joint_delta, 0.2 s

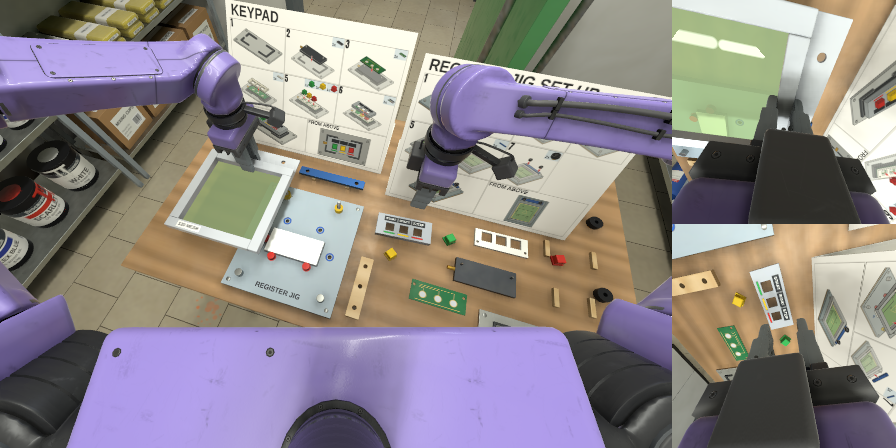R joints 120 54 68 127 -44 -99 27, 389 -165 1012, 0 0 -100, 96 -30 1, 34. L joints 129 40 46 106 92 80 -80, 493 189 981, 1 0 -100, 96 -29 1, 20. Torso joints 752. Base. Head 0 64. Camera 112 0 1447, 44 0 -90, 0 -100 0

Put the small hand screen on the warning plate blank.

R500501500501499500500500 L496449549565510484620480 B500500500 E500500
